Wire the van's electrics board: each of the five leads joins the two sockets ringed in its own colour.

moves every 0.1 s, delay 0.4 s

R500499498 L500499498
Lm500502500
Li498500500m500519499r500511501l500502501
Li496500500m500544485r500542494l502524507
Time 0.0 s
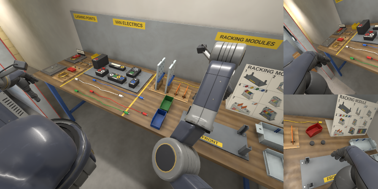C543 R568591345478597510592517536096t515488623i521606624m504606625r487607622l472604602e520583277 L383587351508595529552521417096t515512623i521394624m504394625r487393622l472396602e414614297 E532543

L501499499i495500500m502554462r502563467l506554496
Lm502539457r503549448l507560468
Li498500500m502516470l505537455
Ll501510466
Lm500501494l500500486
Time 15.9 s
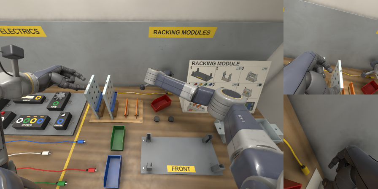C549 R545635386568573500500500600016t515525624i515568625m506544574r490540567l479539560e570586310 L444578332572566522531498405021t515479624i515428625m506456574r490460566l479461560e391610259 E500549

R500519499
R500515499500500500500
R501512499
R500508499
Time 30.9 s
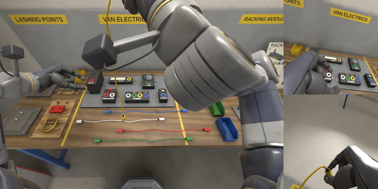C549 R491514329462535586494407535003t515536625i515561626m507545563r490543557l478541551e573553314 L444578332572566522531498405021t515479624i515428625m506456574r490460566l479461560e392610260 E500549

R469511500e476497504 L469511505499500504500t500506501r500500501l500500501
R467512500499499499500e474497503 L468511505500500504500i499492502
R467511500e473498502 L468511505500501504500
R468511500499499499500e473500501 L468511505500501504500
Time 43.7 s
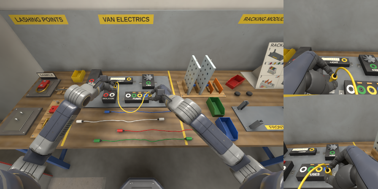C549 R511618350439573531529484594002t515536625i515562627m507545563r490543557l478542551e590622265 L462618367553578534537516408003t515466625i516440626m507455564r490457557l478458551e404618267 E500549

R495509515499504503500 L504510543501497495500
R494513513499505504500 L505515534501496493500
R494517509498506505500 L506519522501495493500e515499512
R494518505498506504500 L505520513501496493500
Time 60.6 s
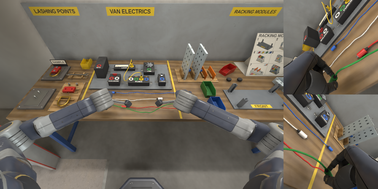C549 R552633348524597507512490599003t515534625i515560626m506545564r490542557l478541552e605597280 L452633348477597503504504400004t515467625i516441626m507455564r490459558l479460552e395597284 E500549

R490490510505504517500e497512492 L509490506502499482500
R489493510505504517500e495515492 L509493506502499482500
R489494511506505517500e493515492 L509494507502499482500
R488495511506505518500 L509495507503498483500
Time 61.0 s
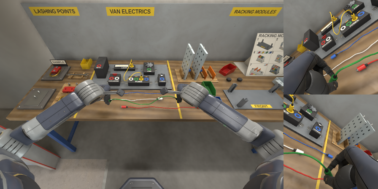C549 R547625352500599513522487597003t515534625i515560626m506545564r490542557l478541552e605601277 L456626350503600506506505400004t515467625i516441626m507455564r490458557l478459552e393601278 E500549

R488495511505504517500 L510495507503498483500e505513488
R489495511505504517500 L511496506502499482500
R488496511505504517500 L510495507502499482500
R488496511505504517500 L510496507502499482500
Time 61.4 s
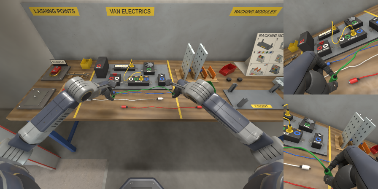C549 R542622357478595520530487594003t515534625i515560626m506545564r490542557l478541552e603605274 L461622353527596508509506401004t515467625i516441626m507455564r490458557l478459552e394606274 E500549

R488496510505504517500 L510496507502499482500
R488496510505505517500e487514493 L510496507502499483500
R489496509505504516500e488512495 L509496506502499485500
R491497508504503513500e489511495 L507497505502498487500
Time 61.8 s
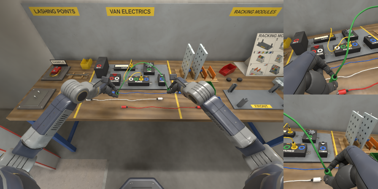C549 R536620363456585529540489591003t515534625i515560626m506545564r490542557l478541552e598612271 L466620357551585512513506401004t515467625i516441626m507455564r490458557l478459552e397612269 E500549

R493498505503502509500e491508497 L505498503502499490500
R495498503502502506500e494505498 L504499501501500494500
L502499500t502488497i501510497r500499500
Rt500510497i501491497r499501500 L502499499500500499500
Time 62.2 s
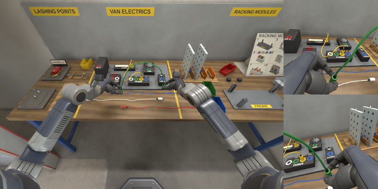C549 R531618368439569538547494588003t515534625i515560626m506545564r490542557l478541552e593618268 L471618360570570514515505401004t515467625i516441626m507455564r490458557l478459552e402618265 E500549

R500500499501500500500
hold
hold
hold
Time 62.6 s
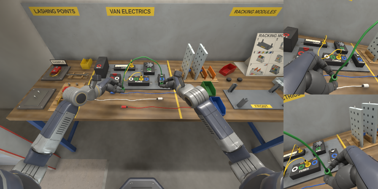C549 R528617370433562542550496586003t515534625i515560626m506545564r490542557l478541552e590621267 L473617361577562516517504402004t515467625i516441626m507455564r490458557l478459552e404620264 E500549

hold
B502500500
B510500500
B524500499
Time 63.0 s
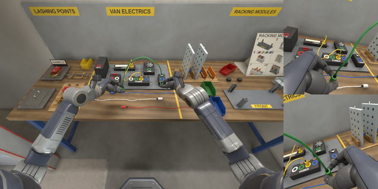C549 R528617370433562542550495586003t514534624i515560626m506545564r490542557l478541552e590621267 L473617361577562516517504402003t516466625i515441627m507455564r490457557l478459552e404620264 E500549

B536500499
R500502504499500500500 B544500499
B544500499
R500499499 B538500499
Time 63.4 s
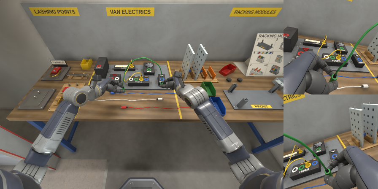C548 R528617371434561543550495586003t514534624i515560626m506545564r490542557l478541552e590621270 L473617362577562516517505402003t516466625i515441627m507455564r490457557l478459552e404620267 E500549

B526500499
B511500500
Lt500489497
hold
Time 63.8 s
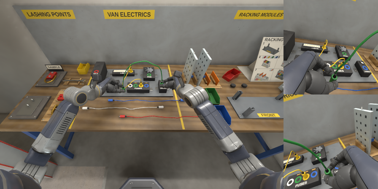C549 R528618370434562542550496586003t514534624i515560626m506545564r490542557l478541552e590621267 L473618361577562516517504401003t516466625i515441627m507455564r490457557l478459552e404620264 E500549

hold
hold
hold
hold
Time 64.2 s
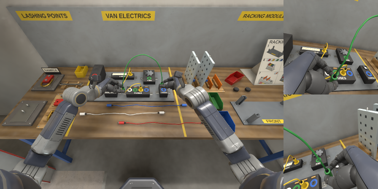C549 R528617369433562542550496586003t514534624i515560626m506545564r490542557l478541552e590621265 L473617360577562516517504401003t516466625i515441627m507455564r490457557l478459552e404620262 E500549

hold
hold
hold
hold
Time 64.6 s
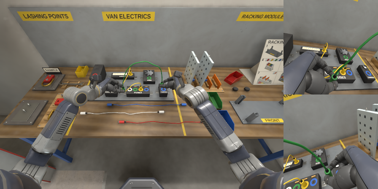C549 R528617370434562542550496586003t514534624i515560626m506545564r490542557l478541552e590621266 L473618361577562516517504402003t515467625i515441627m507455564r490457557l478459552e404620263 E500549

hold
R499500505 L500499503
R499500511 L501499507500501500500
R498501521 L501500513500502500500
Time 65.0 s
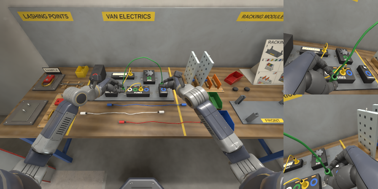C549 R528617370434562542550495586003t514534624i515560626m506545564r490542557l478541552e590621267 L473617361577562516517504402003t515467625i515441627m507455564r490457557l478459552e404620264 E500549

R497502531 L501501519501502500500
R496502539499500500500e498480534 L501502524501502500500
R496503544t502511496i501490497r500500499e496477537 L501502527501503500500
R496504545t503513496i502488497l500501499e492478535 L502503527501503500500
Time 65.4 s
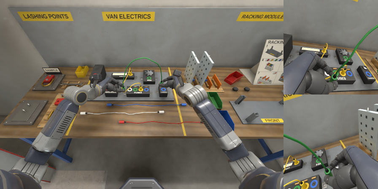C549 R528617373433562542550495586003t514534624i515560626m506545564r490542557l478541552e590620269 L474617363577562515516504401003t515467625i515441627m507455564r490457557l478459552e404619265 E500549

R495505542500500499500t502515495i502486495m500500499r500501499e488480532 L503505525501503501500t501488496
R494509535t502516495i503484495e485483527 L504508521501504501500
R494514527t502517494i503482494e485488520 L506513516501504500500t501489496
R494517517499501500500t502518493i503482493 L507516509501504500500
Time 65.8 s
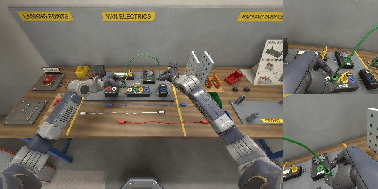C549 R526619392433562541550497587003t515535624i515561626m506545564r490542557l478541552e588610286 L474619375578562512511505401003t515466625i515441627m507455564r490457557l478459552e404613276 E500549

R494518509 L507517503501505500500
R495514503500500499500t502515495i503484494 L505514500501504500500
R497510500500500499500t501510497i502489497 L504510499
R499505499t501508498i501491498 L502504499
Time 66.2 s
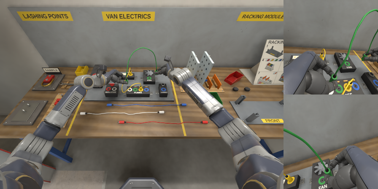C549 R524624406434563540550497587002t515535624i516561626m506545563r490543556l478542551e582605294 L477624383578562508505506400003t515466624i515440627m507455564r490457557l478459552e407611283 E500549

hold
Rm500500501
R500499499
hold
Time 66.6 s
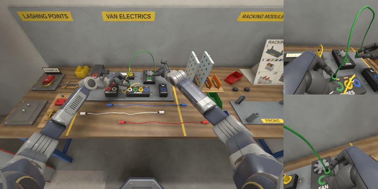C549 R522630408434564540550498587003t515535624i516561626m506545563r490543556l478542551e580606295 L479629384578562505501507400003t515466624i515440627m507455564r490457557l478459552e409612283 E500549

L501499499500501500500
R498500500 L503500499
R496501502 L505501499500500501500
R493502503501500499500 L509503499499500501500
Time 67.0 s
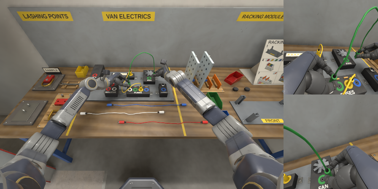C549 R522630408434564540550497587003t515535624i515561626m506545563r490543556l478542551e580606295 L479629384578562505501507400003t515466624i515440627m507455564r490457557l478459552e409612283 E500549

R490504504502500499500 L513504499499500501500
R488506505502500499500 L515505499499500502500
R489506506502500499500 L515506499e504497508
R491506505 L512506499500500501500
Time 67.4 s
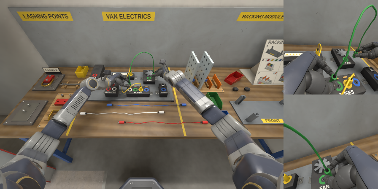C549 R520631409435564540550497587003t515535624i515561626m506545563r490543556l478542551e579606296 L480630384578563504500507400003t515466624i515440627m507455564r490457557l478459552e409612284 E500549

R493506502501500500500 L508506499
R497505500 L504506499
R499505499 L501506499t500491498i502513496
R500505499 L501504499
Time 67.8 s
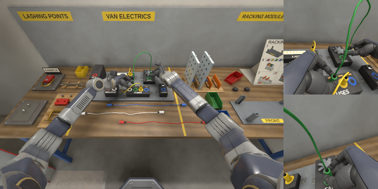C549 R515634412435564541550494587003t515535624i515561626m506545563r490543556l478542551e573605298 L487633384577564503500505400003t515466624i515440627m507455564r490457557l478459552e411611286 E500549

R500504499 L501504499
R501504499
Rt500511497i502488496 L500503499t501488497i502513496r500500499
R500503499t500512496i502487495 L500503499t501486496i503515495l500500499
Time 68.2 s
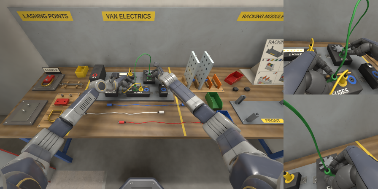C549 R514636412435564542550493587003t515535624i515561626m506545563r490543556l478542551e572606298 L488635384577564503500505400004t515467625i516441626m507455564r490457557l478459552e413612286 E500549

Rt500514495i503485495m500500499 Lt501485495i503517494m500500499r500499499
R500503499t500516494i503484494 Lt501483494i503518493
Rt500517494i503482494 Lt501481494i503520492
Rt500518494i502481493
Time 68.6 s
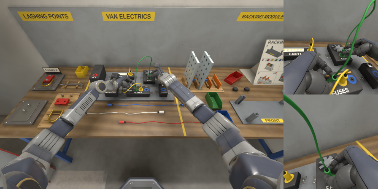C549 R514637413435563542550493587003t516535624i515560626m506545564r490543556l478542551e571606299 L488636384577564503500506400004t516468625i516442626m507455564r490458557l478459552e413612287 E500549

Rt500517494 Li502520492
R500503499500500499500t500520493i503479492 L501503499t501478492i501522490
R500506499i504479492 L500505499499500501500i503523490
R500509499500500499500 L500508499498500500500
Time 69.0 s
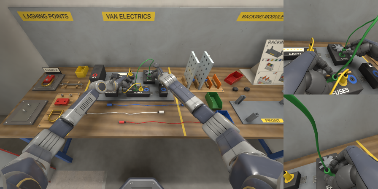C549 R514637413435563542550493587002t516535624i516560626m506545563r490543556l478542551e571606299 L488636384577564503500506400003t516467625i518442626m507455563r490457556l478459551e413613287 E500549

R500511499500500498500 L500509500498500500500
R501512499 L501511500
L501511499
hold
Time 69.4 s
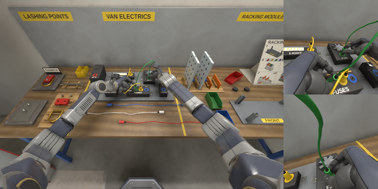C549 R514637413435563543549492587002t516536624i517560626m506545563r490543556l478542551e571607299 L488637385577564503500505400003t516468625i517443626m507455563r490457556l478459551e413613287 E500549

hold
hold
hold
R501511499499501500500t499525489i503473488 L501511498498501501500t501472489i505527487
